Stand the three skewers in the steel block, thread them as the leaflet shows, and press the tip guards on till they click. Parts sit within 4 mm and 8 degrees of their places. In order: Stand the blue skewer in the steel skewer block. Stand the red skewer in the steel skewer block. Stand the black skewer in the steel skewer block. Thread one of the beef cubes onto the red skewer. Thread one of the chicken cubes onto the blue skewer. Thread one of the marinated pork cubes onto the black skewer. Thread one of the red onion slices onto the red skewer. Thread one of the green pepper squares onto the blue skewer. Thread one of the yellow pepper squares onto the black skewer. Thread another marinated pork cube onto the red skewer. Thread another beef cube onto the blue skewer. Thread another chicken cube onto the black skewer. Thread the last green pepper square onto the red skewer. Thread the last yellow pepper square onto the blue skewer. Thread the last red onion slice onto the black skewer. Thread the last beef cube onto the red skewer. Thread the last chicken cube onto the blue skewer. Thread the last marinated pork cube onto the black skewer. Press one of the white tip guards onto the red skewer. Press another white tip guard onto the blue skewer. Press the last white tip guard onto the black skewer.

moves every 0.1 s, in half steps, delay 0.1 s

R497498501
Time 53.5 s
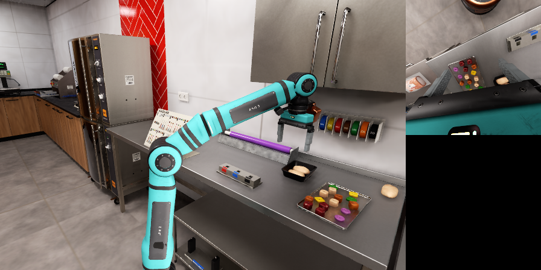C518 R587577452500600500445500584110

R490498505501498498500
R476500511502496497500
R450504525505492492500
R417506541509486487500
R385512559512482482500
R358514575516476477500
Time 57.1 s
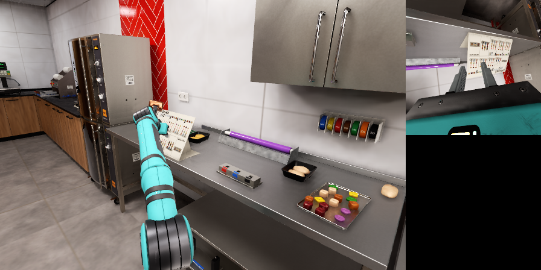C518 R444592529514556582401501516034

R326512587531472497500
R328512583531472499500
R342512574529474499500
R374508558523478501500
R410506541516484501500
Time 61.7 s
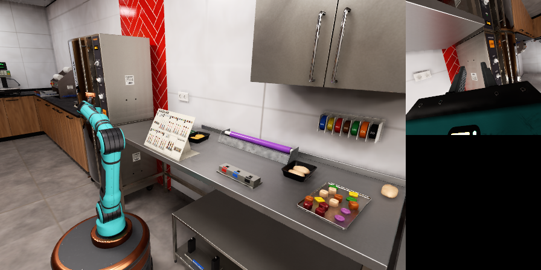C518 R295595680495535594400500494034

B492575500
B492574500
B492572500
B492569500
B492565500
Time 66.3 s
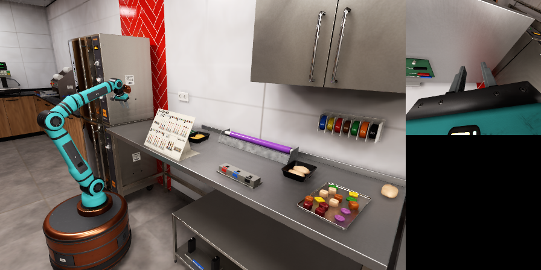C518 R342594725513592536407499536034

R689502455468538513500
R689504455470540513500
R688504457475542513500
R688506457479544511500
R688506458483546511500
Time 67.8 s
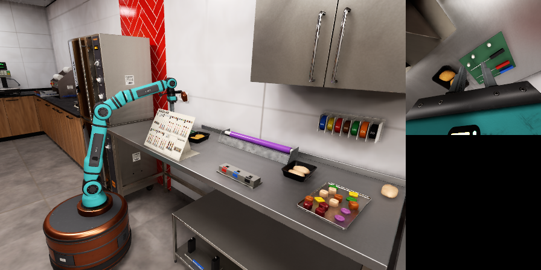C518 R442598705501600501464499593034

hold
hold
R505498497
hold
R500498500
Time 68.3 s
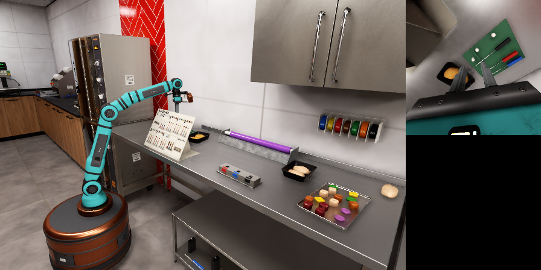C518 R448598703500600500469500595034

hold
hold
hold
R496496501
R496494501
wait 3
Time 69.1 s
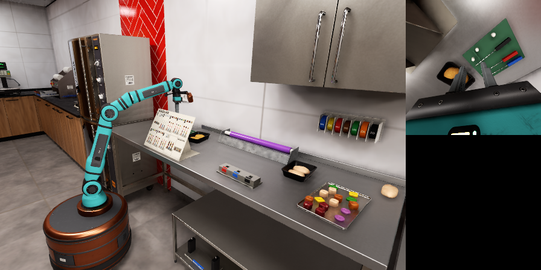C518 R447598704500600500469500595034

R497498501
R500504513500506500500
R506510527499516504500
R517526558499534508500
R530542588498552512500
R539564617499570514500
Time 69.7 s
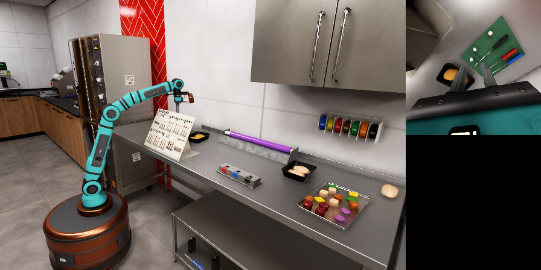C518 R450601710497600500482500598034

R544582635499582516500
R544596644503590520500
R542604646505592522500
R541606643511592527500
R539606637513588529500
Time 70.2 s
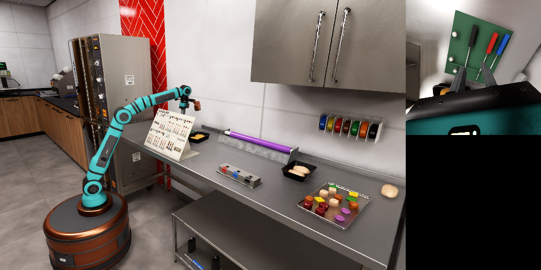C518 R458618736486599506536500593034

R534598621518578529500
R529588600519564526500
R518574568515544518500
R510558541511526511500
R503536518
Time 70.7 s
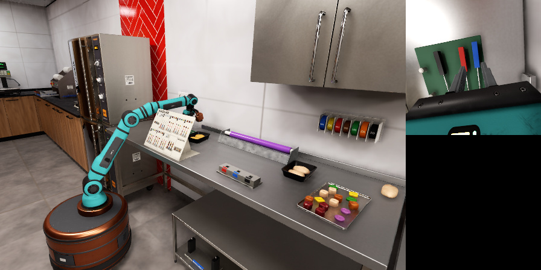C518 R464635754476594523570500572034

hold
R499506502
hold
hold
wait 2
R498506496500504500500
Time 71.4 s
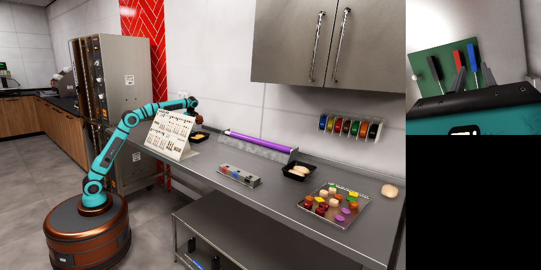C518 R464638755476594525571500570034

R498518493498506499500
R498536493498508499500
R499550494
R498550496
R498542499
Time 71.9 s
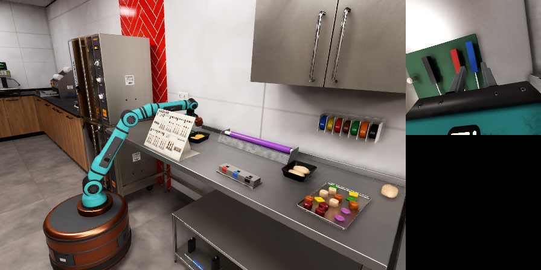C518 R464643754477594525574500568034

R498526499
hold
hold
hold
R498498499500500500466
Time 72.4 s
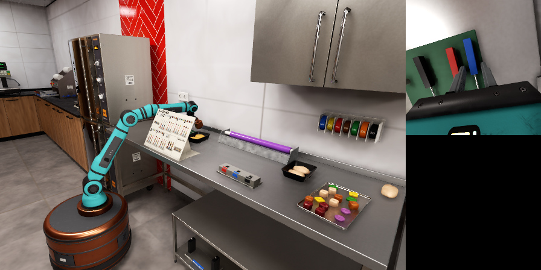C518 R464648754477594525574500568034

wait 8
R498498499
hold
hold
R498484499
R495464497500498500500
R483432486496492495500
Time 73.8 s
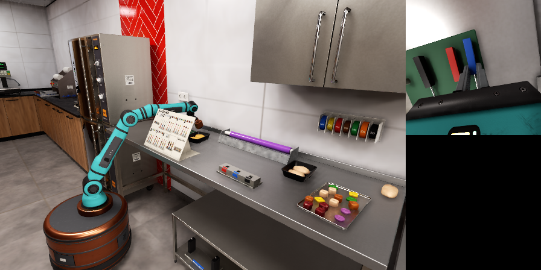C518 R464647754477594525574500568015

R466404472491484492500
R434394444484466481500
R407398418476450472500
R382414395472436462500
R370428384473430454500
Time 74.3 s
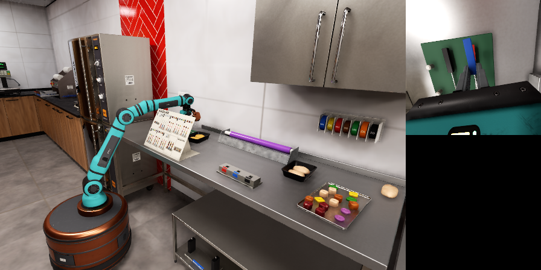C518 R453630744485598511557499582015

R366438382475426451500
R368442383478426447500
R371444387484426448500
R372444390489428447500
R374446396496430448500
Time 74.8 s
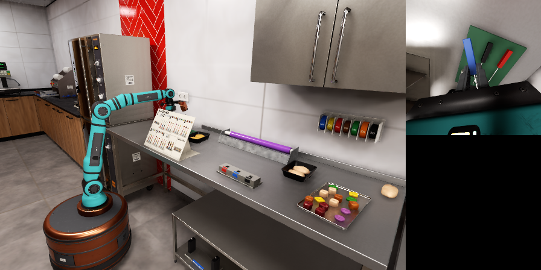C518 R429619723516599498513500599015

R377446400501432448500
R381446402505432448500
R385446401510434451500
R390446397514434452500
R407448392517440455500
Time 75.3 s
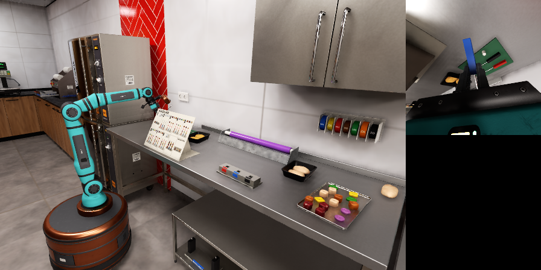C518 R407610704545588515469499595015

R423452387519444458500
R447456387519452462500
R471462389519460469500
R492468393516468473500
R507472393514474477500
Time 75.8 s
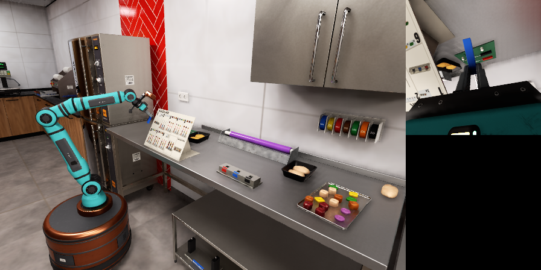C518 R397602684555573541441499580015

R528478389512480480500
R544480385511486485500
R564486379510490486500
R586488369510494489500
R602490360509498488500
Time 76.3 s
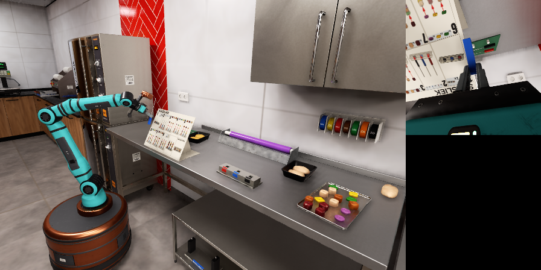C518 R405599663557563553433500574015

R616492352508500491500
R622494346507500489500
R623494344509500491500
R624494344510500490500
R622494344510502490500
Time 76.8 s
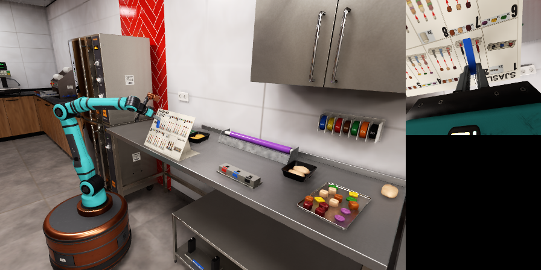C518 R427597635561556557432500573015

R623494345509502488500
R624496347508502489500
R626500350508500489500
R628504354509500491500
R632508360509500491500
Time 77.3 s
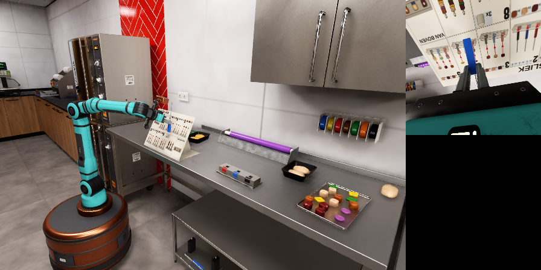C518 R448597609564549559432500574015

R634512364509502491500
R638518367506502490500
R641524373507502492500
R645528375505500493500
R648534381505500493500
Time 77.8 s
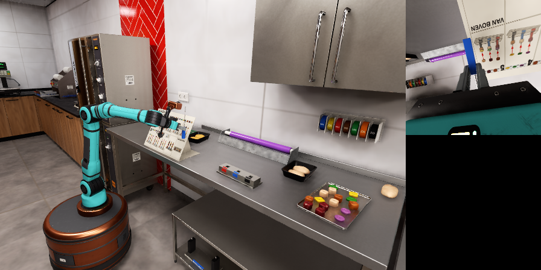C518 R477601582567542561432500574015

R650538385505500493500
R651540387505502493500
R651542390505502493500
R652542392
R649542395504500494500
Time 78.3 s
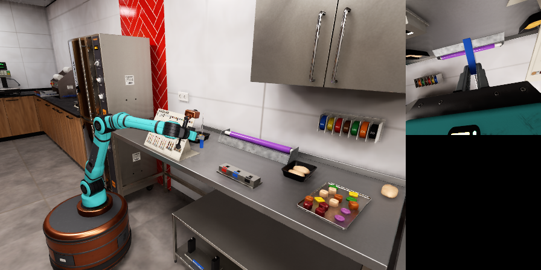C518 R506609560568538562432500574015

R641540402504500494500
R624536413504500494500
R594526433504500496500
R564516454
R535506476
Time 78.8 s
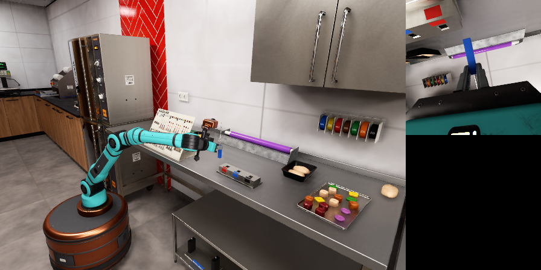C518 R527615545569536563432500573015

hold
hold
hold
hold
B501498500
B503489500
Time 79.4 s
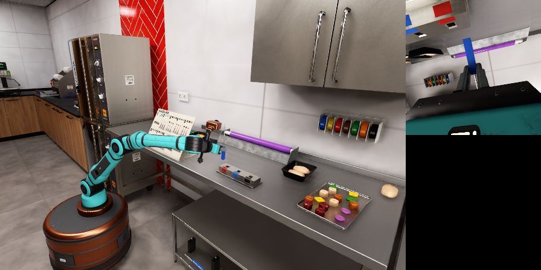C518 R530616543569535564432500574015

B507475500
R499500498502500499500 B511460500
B514451500
R497496499 B514450500
B512457500
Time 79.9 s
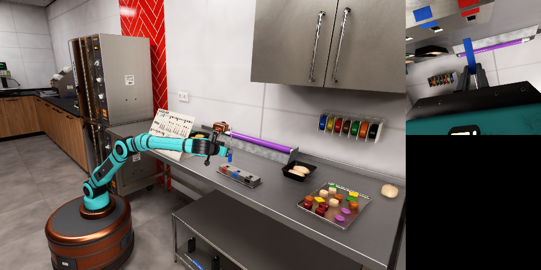C518 R544617532569534564432499574015

B508471500
B503487500
hold
R495494503
hold
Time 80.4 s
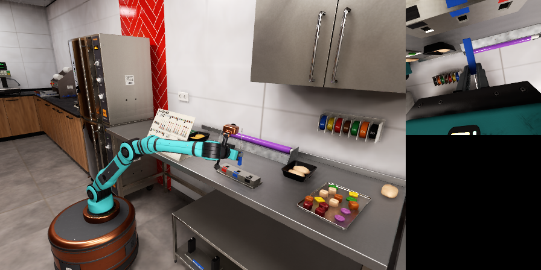C518 R550615525569534564432500574015

hold
hold
hold
R496510500
R495524498
R495536498
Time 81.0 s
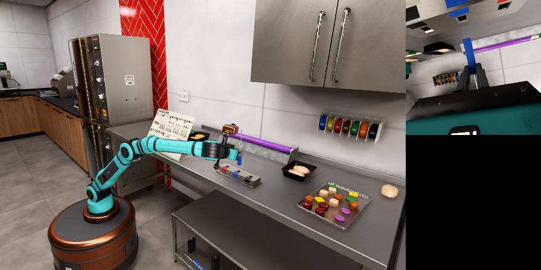C518 R551617525569534564432500574015

R495538498
R496526500
hold
hold
R496498502
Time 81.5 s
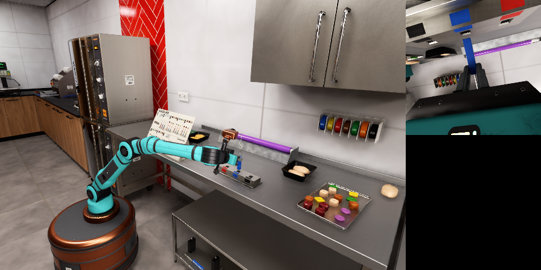C518 R551623525569534564432500574015

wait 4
R495496503
hold
R495494503499500498500
hold
hold
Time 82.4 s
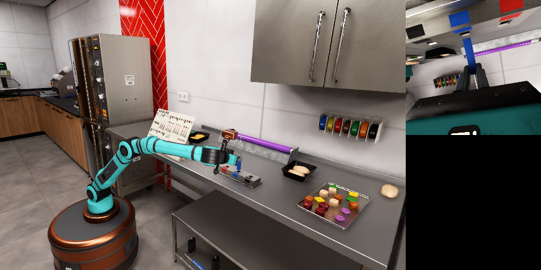C518 R550623525569534564432500574015

R497496499
hold
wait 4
R496504502
R498510501498500501500
R498518501
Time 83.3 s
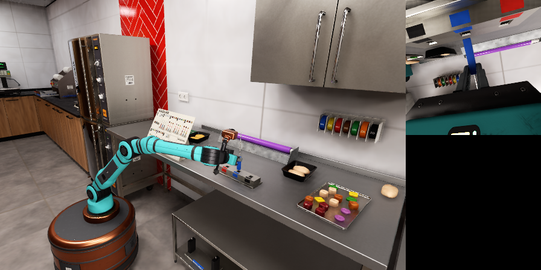C518 R550624525569534564432500574015

R498522501
R498528501
R496532502
R496534502
R498532501
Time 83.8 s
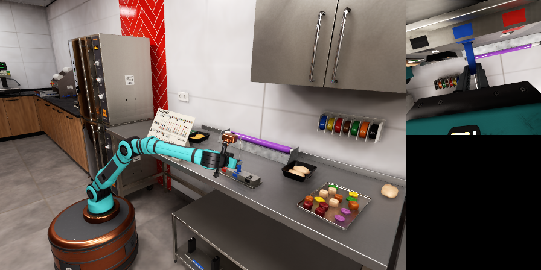C518 R550629525569535563432501574015

R497522499
hold
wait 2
R496496502
hold
R496496502500500500519
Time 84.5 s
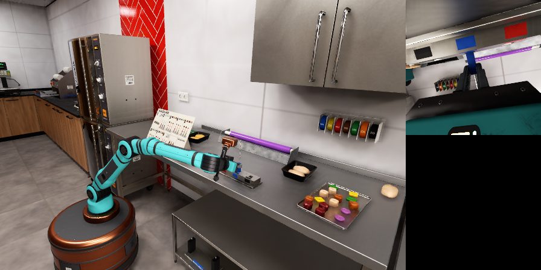C518 R551633525569535563432501574015

hold
hold
hold
R496496500
R487492493
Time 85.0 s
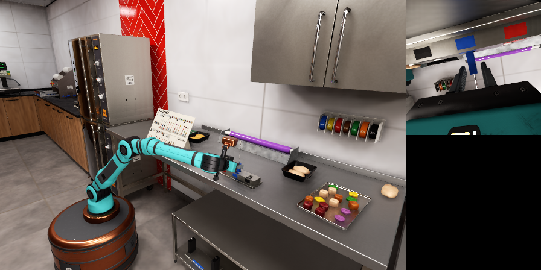C518 R550633525569535563432500574034

R474484484
R450468476
R428452478499500503500
R413432505497500504500
R411416545495500507500
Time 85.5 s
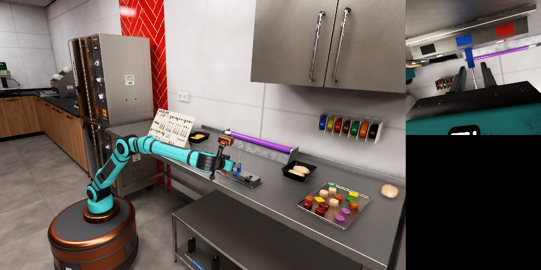C518 R544629522569535563432500574034

R416408587493500508500
R425402618491502509500
R430404636489502510500
R435404645488504513500
R435408649487508514500
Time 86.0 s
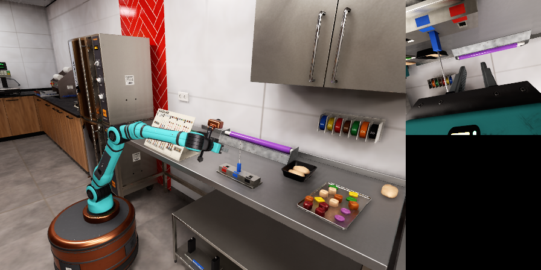C518 R528611542567543560433500574034

R437414651486512516500
R438422654485518518500
R440428657484524521500
R441436657484532524500
R443444660483538528500
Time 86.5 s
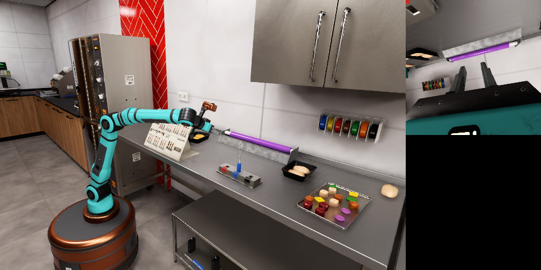C518 R518597570567556548442500582034

R442452661481544531500
R443462664482550535500
R443470664482556539500
R441480666485562543500
R441490666488566549500
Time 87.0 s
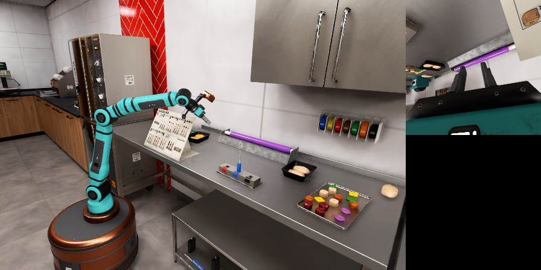C518 R509591598564574523467499594034

R436496667492568551500
R434502668495568556500
R429508670499566557500
R425514671505566559500
R423520676511564562500
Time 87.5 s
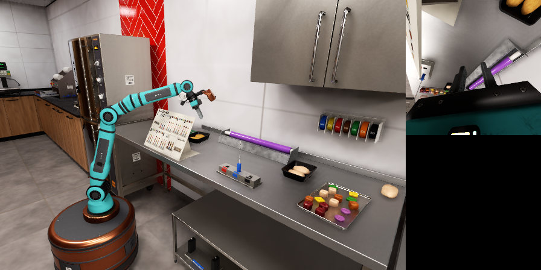C518 R496592632535593496514499599034

R421522677518564562500
R419526680523562562500
R418528681528560561500
R420528681531560559500
R426526672535556554500
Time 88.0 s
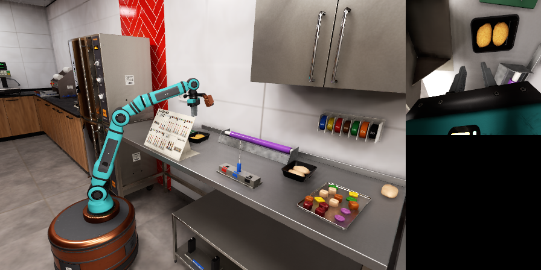C518 R483596662501600501549499587034

R435524655535550549500
R447516622530538537500
R461510589524528527500
R476504551
R487502526
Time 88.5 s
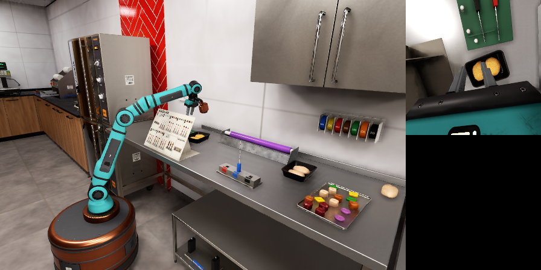C518 R473600688478595522572501569034

hold
hold
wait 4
R498498499
hold
hold
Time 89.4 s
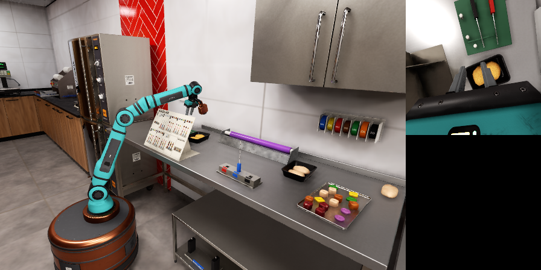C518 R472601689477594525573500568034

B499503500
R497498500 B497513500
B494528500
B492543500
B489554500
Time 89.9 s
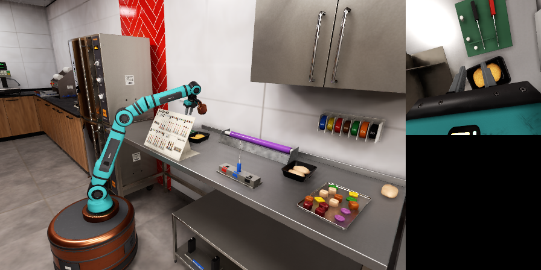C518 R468601694476594525573500568034

B488561500
B487563500
B487562500
B488557500
B490548500
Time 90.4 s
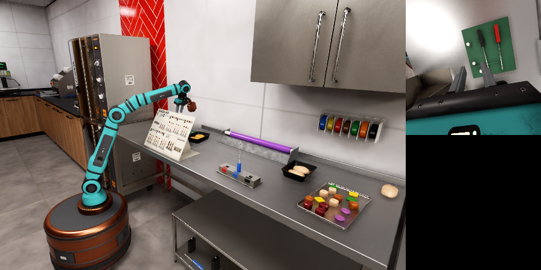C518 R448601714477594524573500568034

B493535500
B496520500
hold
hold
hold
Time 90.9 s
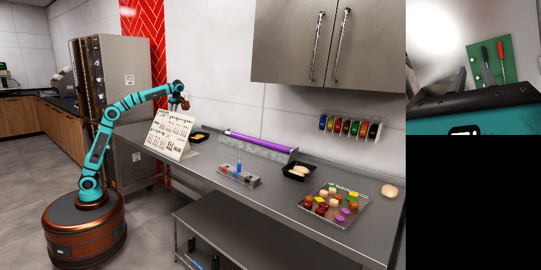C518 R437601725477594524573500568034

hold
hold
R503506507
R511518513
R525540527
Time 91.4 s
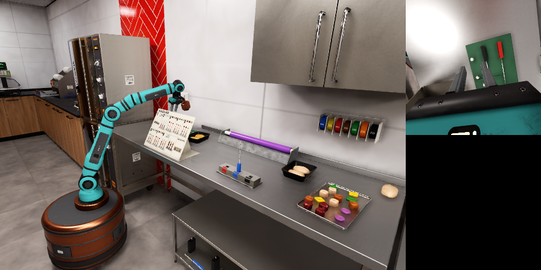C518 R437601725477594525573500568034

R539560542
R556584559
R567602572
R575614580
R577618579
